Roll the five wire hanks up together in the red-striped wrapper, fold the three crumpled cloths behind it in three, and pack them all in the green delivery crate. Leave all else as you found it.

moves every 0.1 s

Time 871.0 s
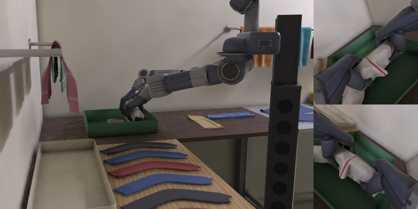C511 R464602715506597478412494452016t517534623i521570625m504562623r488562622l472564610e559552733 L471602691494597522600506501021t516473625i521430626m504444625r488445621l472442609e504547601

R501505499 L501505499
R501504499 L501504499
R501501499 L501502498
hold
hold
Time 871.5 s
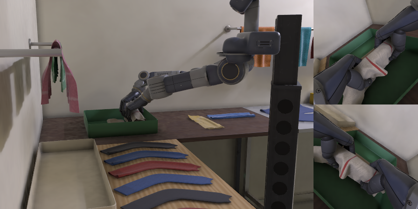C511 R464604715506597478412494452016t517534623i521570625m504561623r488562622l472564610e559553733 L471604691494597522600506501021t516473625i521430626m504444625r488445621l472442609e504548601

hold
R502501499t499513495i500487497r500501500l500501500 L501502499t499497499m500499500r499499500l500499500
R502504499t499504499i500492499m500503501r500504500l500503500 L501504499t499499499i500503499m500494500r499494501l500494501
R503505499t498494501i500497500m500506502r500507500l500506500 L502504499t499502499i500501499m500489500r500488500l499489500
R503504499t498491502i500499500m500507502r500506500l500507500 L502504499m500489500r500488500l499488500
R503504499t498491501r500504500 L502504499t499502500l500492500
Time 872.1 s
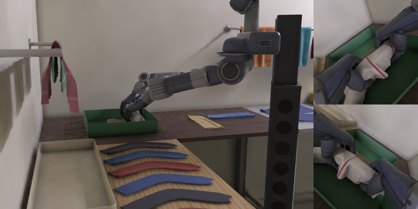C511 R464606715506597478412494452023t517530624i521570625m504566625r488567622l473568610e560554732 L471606691494597522600506501026t516475624i521431625m504436625r487436622l472434609e505550601

R502504499t498495501e498499499 L502504499t499500500
R501503499t498497500i501498500 L502504499i500502500l501499500
R501502499t499500500 L502503499
R502502498 L501502499t499498500i500503500
R502503499t500503500 L501502499t499497500
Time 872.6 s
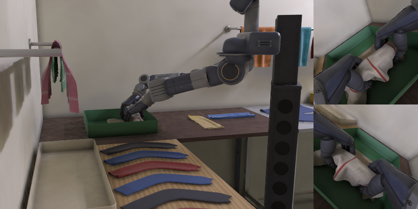C511 R465609715506597478412494452033t515521625i522569626m504569625r487569622l473572610e560555732 L471609691494597522600506501032t515477625i521430626m504431625r487431622l473429609e505551601

R501503499t500503499 L501503499i500503500
R501503499t500503499 L501503499t500496499i500503499
Rt500503499i499499499 Li500503499
L501500499
Rt500502500i499499500
